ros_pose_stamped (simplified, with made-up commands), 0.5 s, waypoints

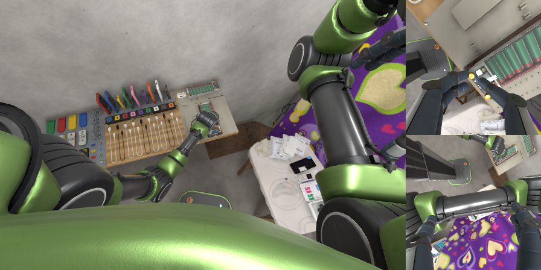R 271 -207 1622, 0 0 -100, 100 0 0, 126, tips 0 -75 146, 12 74 147, -12 74 147. L 527 37 921, 0 0 -100, 96 -27 0, 15, tips 0 17 145, 12 -16 147, -12 -15 147. Base. Head 10 66. Camera 93 10 1814, 40 7 -91, 17 -99 0
right_pose: {position: {x: 0.2712, y: -0.2069, z: 1.6221}, orientation: {x: -0.707, y: -0.707, z: 0.001, w: 0.001}}
right_gripper: {position: 0.1261}
right_thumb: {thumb_x: 0.0000, thumb_y: -0.0748, thumb_z: 0.1456}
right_index: {index_x: 0.0115, index_y: 0.0736, index_z: 0.1467}
right_middle: {middle_x: -0.0115, middle_y: 0.0736, middle_z: 0.1467}
left_pose: {position: {x: 0.5268, y: 0.0371, z: 0.9208}, orientation: {x: -0.796, y: -0.606, z: 0.000, w: 0.000}}
left_gripper: {position: 0.0151}
left_thumb: {thumb_x: 0.0000, thumb_y: 0.0165, thumb_z: 0.1454}
left_index: {index_x: 0.0115, index_y: -0.0158, index_z: 0.1468}
left_middle: {middle_x: -0.0115, middle_y: -0.0155, middle_z: 0.1469}
base: {forward: 0.0000, left: 0.0000, turn_left: 0.000}
head: {pan: 0.170, tilt: 1.149}

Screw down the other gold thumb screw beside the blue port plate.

right_pose: {position: {x: 0.2686, y: -0.2069, z: 1.6225}, orientation: {x: -0.707, y: -0.707, z: 0.001, w: 0.000}}
left_pose: {position: {x: 0.5256, y: 0.0366, z: 0.9222}, orientation: {x: -0.796, y: -0.606, z: 0.000, w: 0.000}}
left_gripper: {position: 0.0155}
left_thumb: {thumb_x: 0.0000, thumb_y: 0.0169, thumb_z: 0.1457}
left_index: {index_x: 0.0115, index_y: -0.0160, index_z: 0.1468}
left_middle: {middle_x: -0.0115, middle_y: -0.0158, middle_z: 0.1471}
base: {forward: 0.0136, left: 0.0000, turn_left: 0.000}
head: {pan: 0.168, tilt: 1.147}
